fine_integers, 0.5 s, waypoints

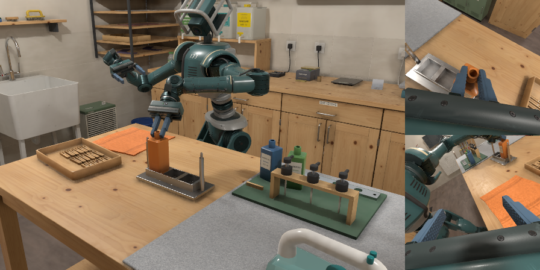R 393 -53 231, -36 88 -32, 93 31 -22, 110. L 437 589 157, 49 63 -60, 78 -62 0, 21. Base. Camera 709 1738 565, -33 -88 -33, -94 35 -1
39314,-5325,23122,-12601,-14847,-6372,11000,43695,58860,15717,-22617,-10901,-11226,2121,0,0,0

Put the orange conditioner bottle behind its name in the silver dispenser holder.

39287,-5352,23135,-12598,-14849,-6377,11000,43713,58756,14435,-22610,-10901,-11248,1188,-8,8,-1
